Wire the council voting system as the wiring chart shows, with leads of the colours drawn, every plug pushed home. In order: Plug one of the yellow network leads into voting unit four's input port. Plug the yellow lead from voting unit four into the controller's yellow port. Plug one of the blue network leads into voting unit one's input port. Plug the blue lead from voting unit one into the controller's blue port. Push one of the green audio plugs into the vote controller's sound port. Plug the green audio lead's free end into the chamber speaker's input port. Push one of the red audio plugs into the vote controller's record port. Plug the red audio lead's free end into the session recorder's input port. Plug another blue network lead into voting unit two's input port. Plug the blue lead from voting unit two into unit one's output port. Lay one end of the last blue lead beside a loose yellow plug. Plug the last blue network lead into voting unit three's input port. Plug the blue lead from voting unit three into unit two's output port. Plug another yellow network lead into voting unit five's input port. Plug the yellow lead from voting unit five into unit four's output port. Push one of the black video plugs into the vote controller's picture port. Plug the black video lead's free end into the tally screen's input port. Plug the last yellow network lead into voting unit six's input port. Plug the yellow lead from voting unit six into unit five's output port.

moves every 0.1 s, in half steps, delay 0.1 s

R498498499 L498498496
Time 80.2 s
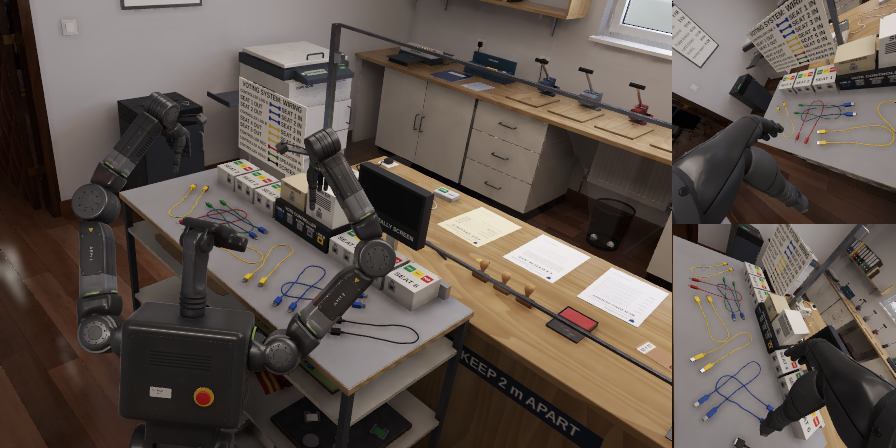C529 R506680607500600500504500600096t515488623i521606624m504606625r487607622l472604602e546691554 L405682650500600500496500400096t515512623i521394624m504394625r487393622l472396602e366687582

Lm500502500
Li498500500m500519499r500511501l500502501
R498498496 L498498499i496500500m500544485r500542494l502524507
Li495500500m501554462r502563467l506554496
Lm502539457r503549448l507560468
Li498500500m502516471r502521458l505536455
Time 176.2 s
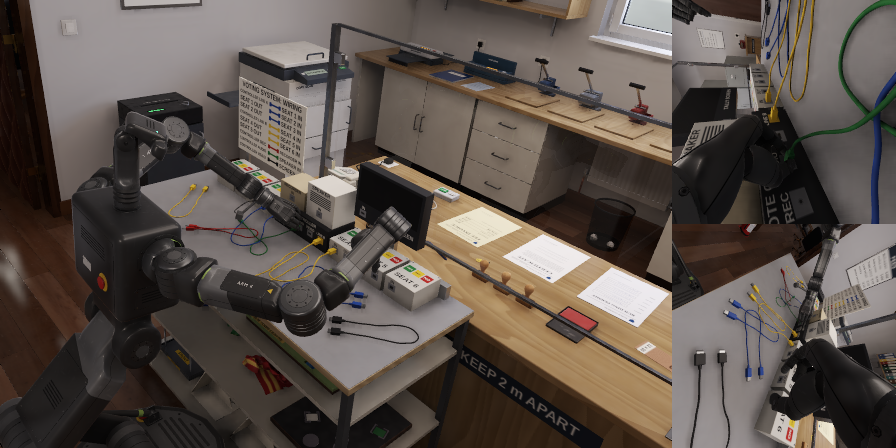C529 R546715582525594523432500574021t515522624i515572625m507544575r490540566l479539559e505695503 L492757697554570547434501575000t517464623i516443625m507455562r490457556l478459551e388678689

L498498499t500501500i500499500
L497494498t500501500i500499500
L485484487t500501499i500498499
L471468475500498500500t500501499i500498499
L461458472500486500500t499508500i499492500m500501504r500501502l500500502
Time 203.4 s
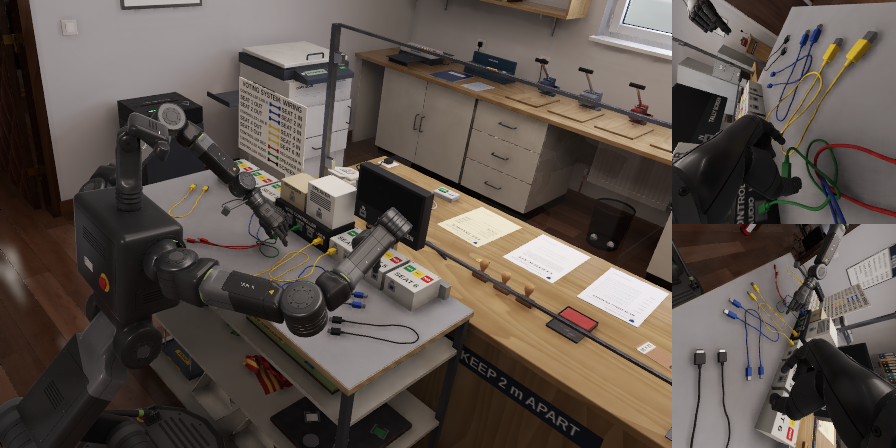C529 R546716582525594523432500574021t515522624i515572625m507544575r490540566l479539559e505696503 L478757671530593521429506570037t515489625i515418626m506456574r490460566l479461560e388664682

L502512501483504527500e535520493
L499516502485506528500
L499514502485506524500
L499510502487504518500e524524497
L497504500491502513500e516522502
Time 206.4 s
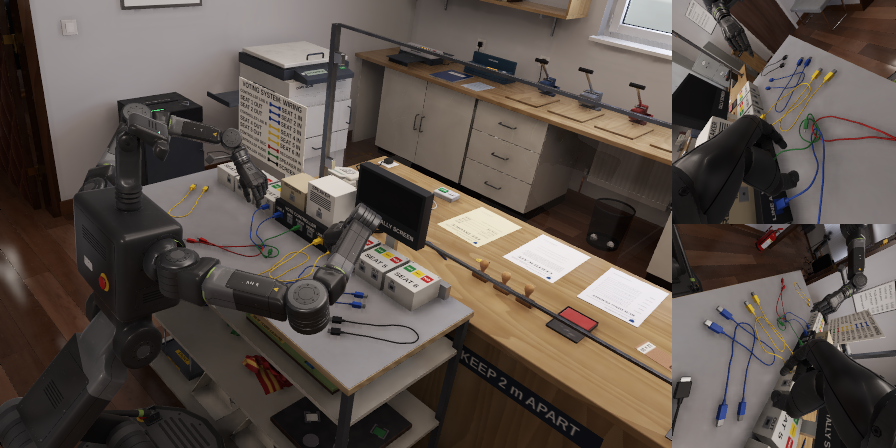C529 R524725607524591534418500558011t515528624i516565625m506544574r490540565l479539559e508699510 L451731695515598512432501574022t515479625i515428625m506456574r489460566l479461560e355672694

R429526575509478494500t500502500i500498500r500500501l500500501e513508547 L420468571506500495500t500498500i500502500m500500499r501500500l500500499e423524504
R428526576508476496500t499496501i499504501m500500501e513508551 L420466571507500493500t500493499i500507499m500500498r500500499l501500499e427528502
R430526578508476496500e513510558 L419466572507500493500t499504501i499496501m500500501r500500501l501500501
R431526576510476497500e510516561 L420466571507500493500
R432528574511476495500e508518565 L420466571507500493500l500500501
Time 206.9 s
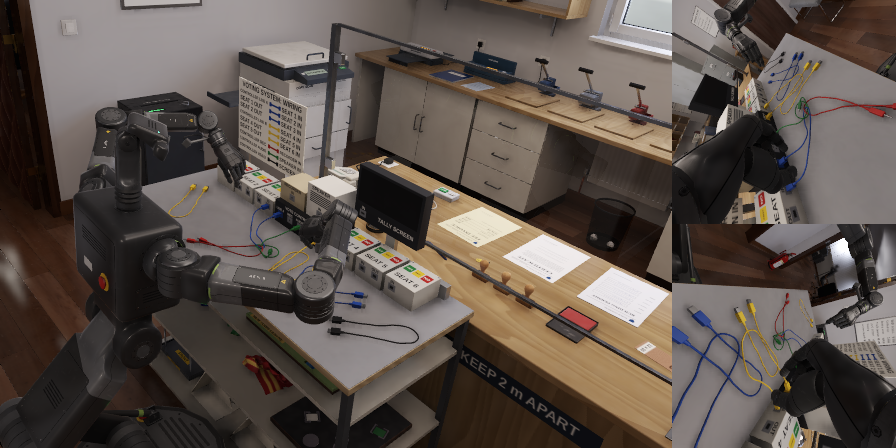C529 R507733627520587545408500540013t515527624i515567626m506543574r490540566l479539560e511702524 L431723713521596518432501574018t515476624i515430625m506457574r490460566l479461559e337677694

R432528574511478495500e506518568 L421468569506500495500i500499500
R433528573510478497500e503520568 L426470565505500496500
R432530574508478499500e499520573 L439472555505500496500
R433530573510478500500 L454478541
R433534573511480498500 L471484523503500500500
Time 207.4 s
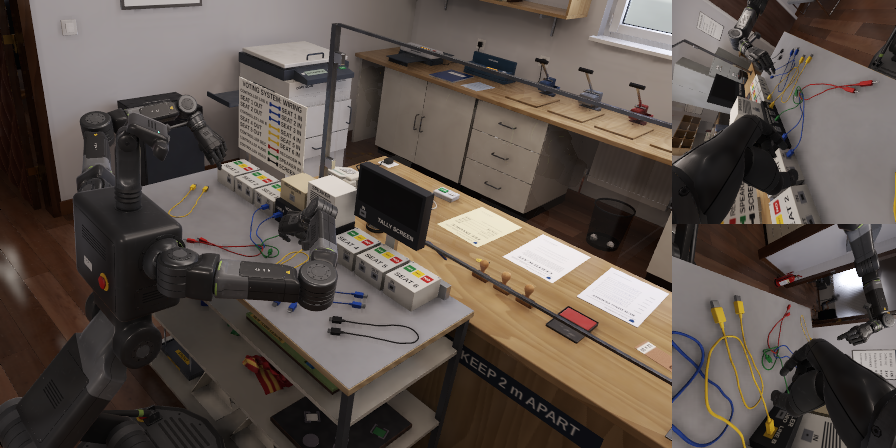C529 R489740647512583555402500521014t515527625i515567626m506543574r490540566l479539560e511707543 L414716729525594522433501574020t515478625i515429625m506457574r490460566l479461560e328680693

R436534572508480499500 L485490511
R436538569508482499500e481526578 L496494502
R440540563508484499500e479524571 L498496499
R455542546506490499500
R473538527
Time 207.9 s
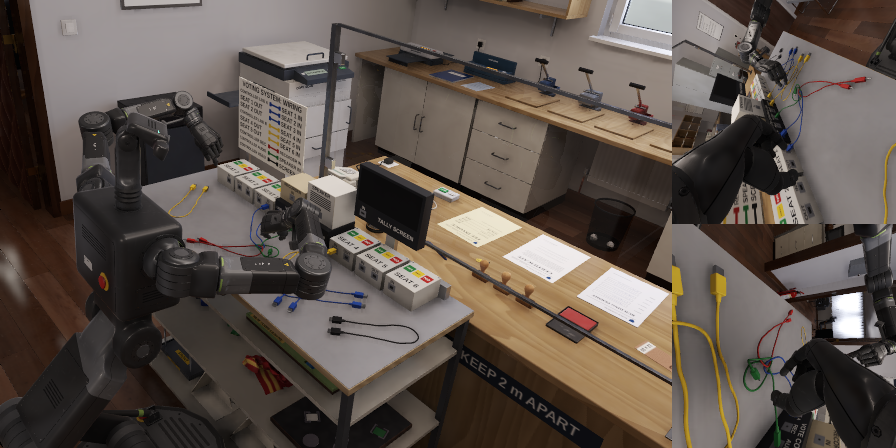C529 R474751665504579561400500507014t515527625i515567626m506543574r490540566l479539560e507714561 L412716731525594523433500574020t515478625i515429625m506457574r490460566l479461560e328680692

R487530511
R496518502
hold
hold
R500498497
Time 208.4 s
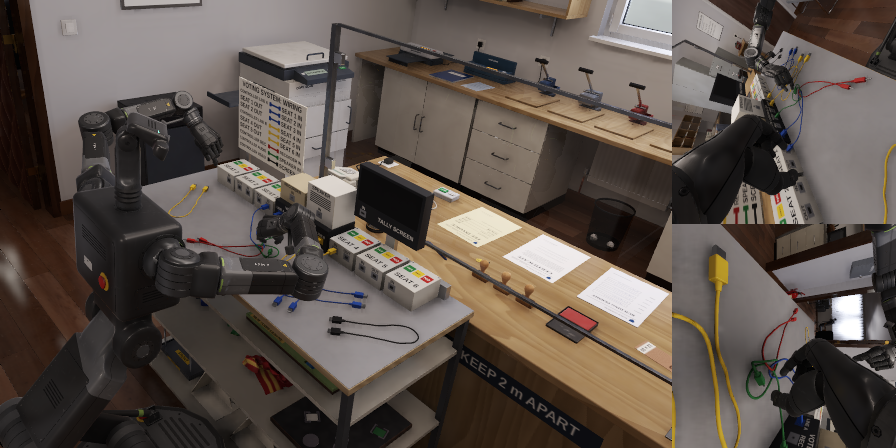C529 R472755667504579561400500507014t515527625i515567626m506543574r490540566l479539560e506717563 L412716731525594523432500574020t515478625i515429625m506457574r490460566l479461560e328680692

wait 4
R503498495 L502496494
hold
hold
hold
R500510493500498500500
R500522490
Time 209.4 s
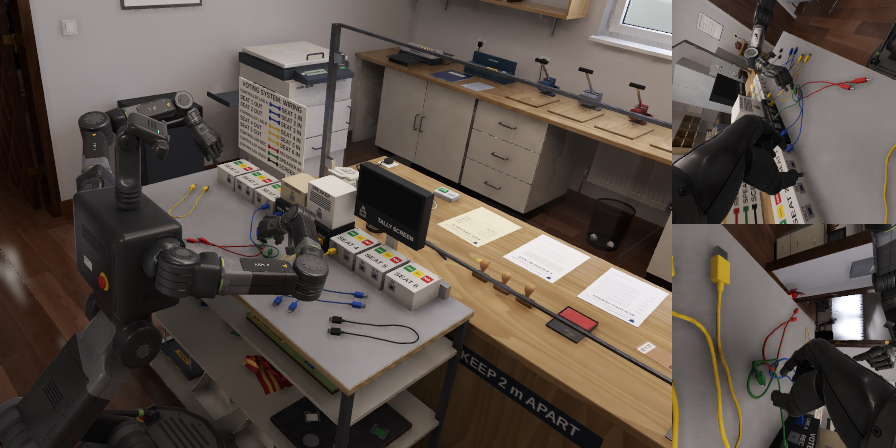C529 R473756666504579561400500506014t515527625i515567626m506543574r490540566l479539560e506717562 L412715731525594523432500574020t515478625i515429625m506457574r490460566l479461560e328680692

R500534490502498501500
R500538493502498501500
R501532496
R500520497500498500500
R500508497
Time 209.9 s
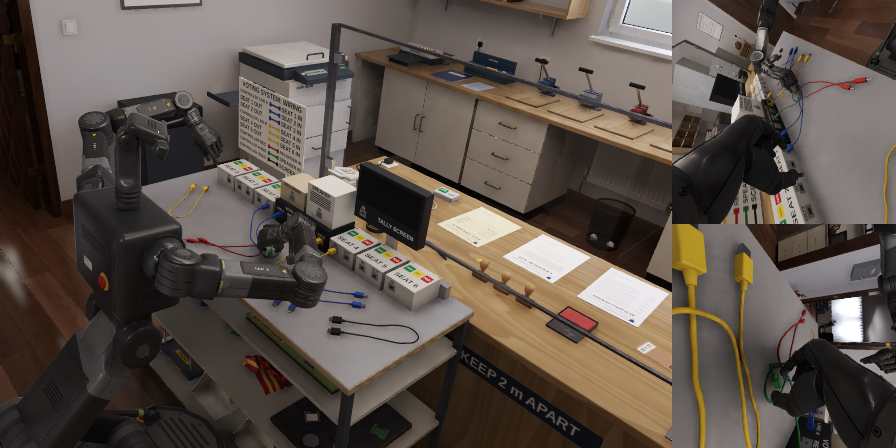C529 R473764665503579562400500505014t515527625i515567626m506543574r490540566l479539560e505723561 L412715731525594523432500574020t515478625i515429625m506457574r490460566l479461560e328680692

Re502494501
hold
hold
Rt501500500
Rt501503500i500497500
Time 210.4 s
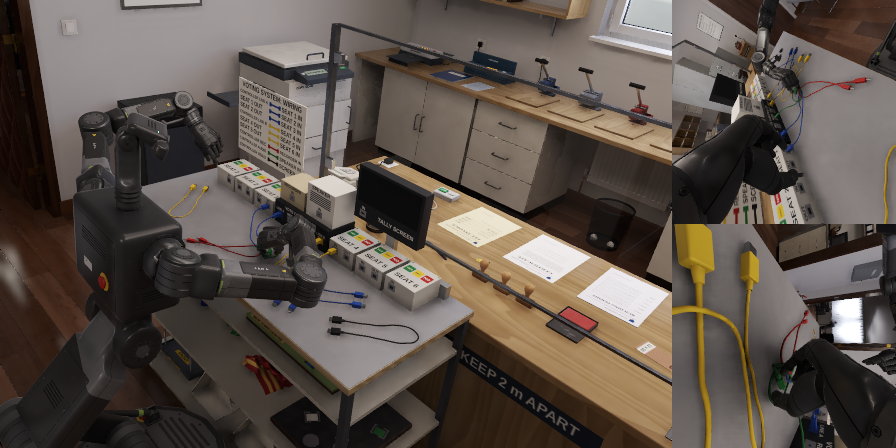C529 R473765665502579561400500504014t514527624i515567626m506543574r490540566l479539560e505722561 L412715731525594523432500574020t515478625i515429625m506457574r490460566l479461560e328680692

Rt501506500i500494500
Ri500493500
Rt501506500i501493500
Rt501506500i501493500
Rt501506500i501493500
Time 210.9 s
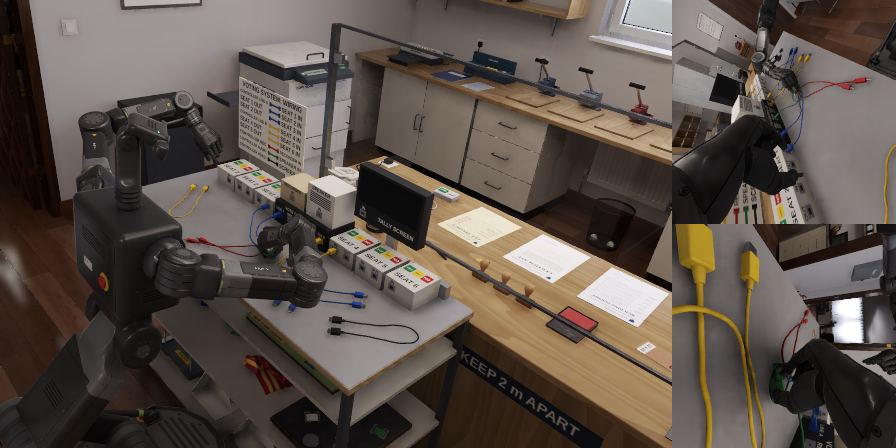C529 R473765665503579561400500504005t514531625i516559626m506543574r490540566l479539560e505722561 L412715731525594523433500574020t515478625i515429625m506457574r490460566l479461560e328680692

hold
Rt502512497i502489496r500500499l500500499
Rt503523492i504478491m500500497r500500497l500500497
Rt504532487i505471486l501500497
Rm500500497r500500497
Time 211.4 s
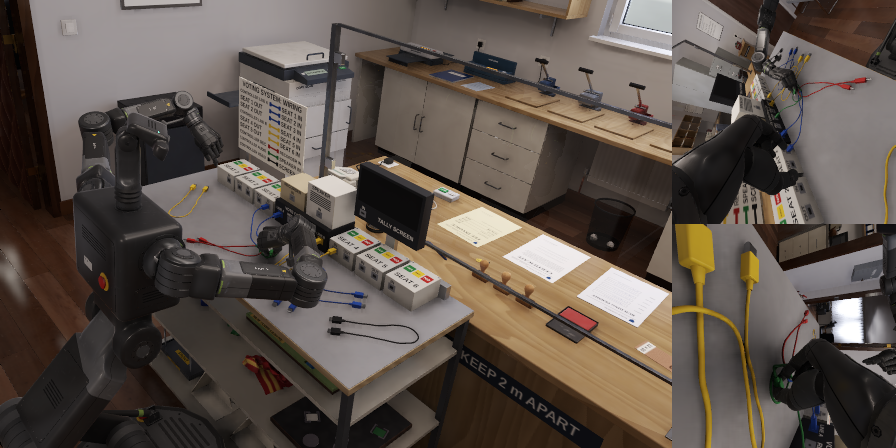C529 R473765665502579561400500504000t513534625i516554626m506544572r490540563l479539557e505722561 L412715731525594523432500574020t515478625i515429625m506457574r490460566l479461560e328680692

Rm500500497r500500497l501501498
Rm500500497l501500498
Rm500500497r500500497l500500498
hold
R500486497t509529488m500500497r500501497l500500498
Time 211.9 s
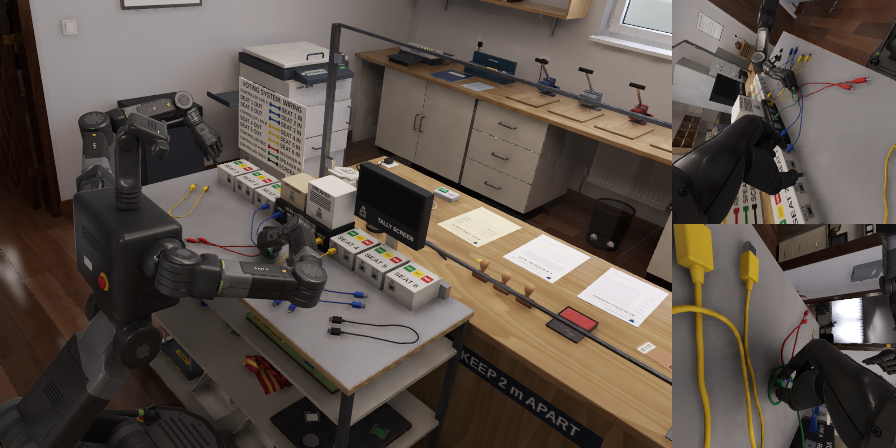C529 R473765665502579561400500504000t509535624i517554626m506544567r490540560l479540554e505722561 L412715731525594523432500574020t515478625i515429625m506457574r490460566l479461560e328680692

R500468497
R501444496500510500500m500500497r500501498l500501498
R503432490500522500500
R511436474500532500500
R523454457500536500500m500501499r500501499l500501499e522452442
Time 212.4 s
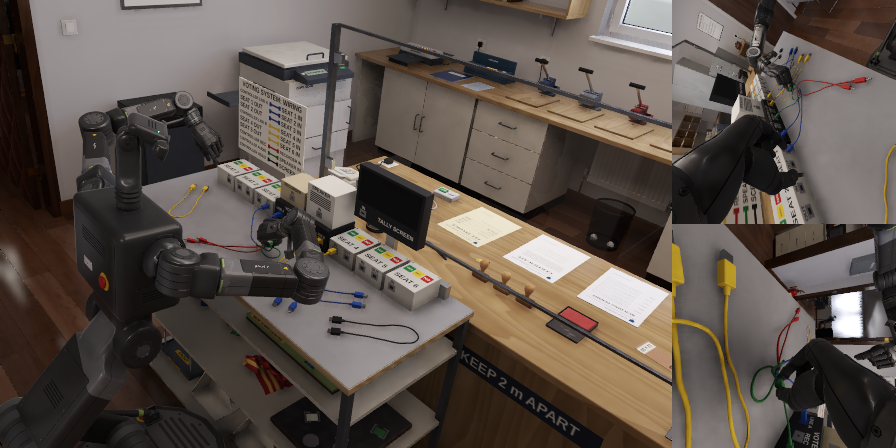C529 R473754664509579561401500514000t510535624i517554626m506544564r490541557l478541552e508714557 L412715731525594523433500574020t515478625i515429625m506457574r490460566l479461560e328680692

R531470446502538501500
R532480444502538501500
R531490443500538500500
R530492448500538500500t511529488r499501499
R530496448500538500500
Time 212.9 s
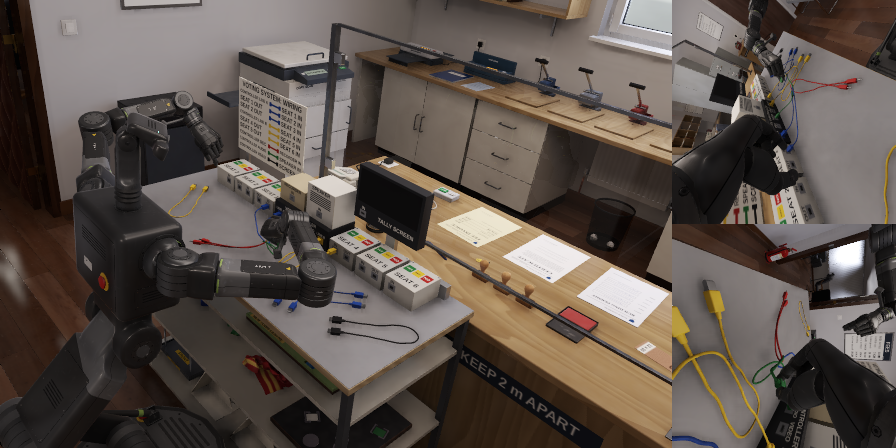C529 R482748651528579555411500546000t510535624i517554626m506545563r490542556l478542551e512706540 L412715731525594523432500574020t515478625i515429625m506457574r490460566l479461560e328680692

R529498449500538500500
R530498450500538500500
R529500452499538502500e499494457
R529500452499538502500
R529500452498538499500
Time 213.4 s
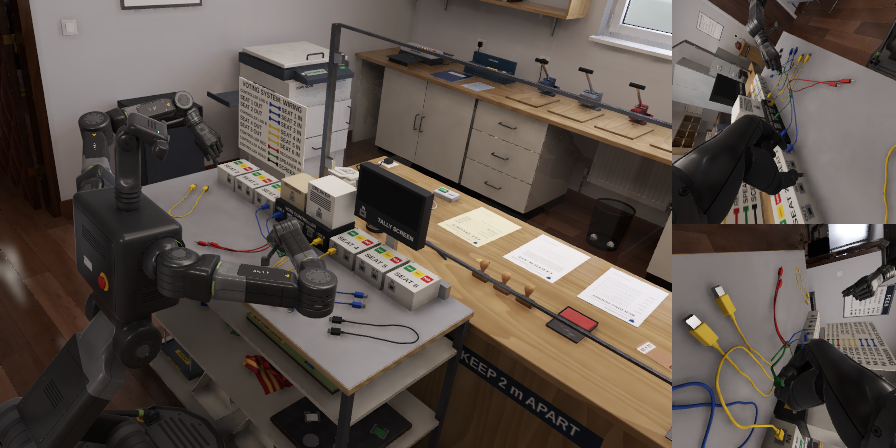C529 R490748639544579542431500573000t512535625i517554626m506545563r489543556l478542551e511704527 L412715731525594523433500574020t515478625i515429625m506457574r490460566l479461560e328680693

R529500452498538499500
R528500454500538500500
R529500452500538500500
R529498452501538498500t507529488
R531498453501538498500
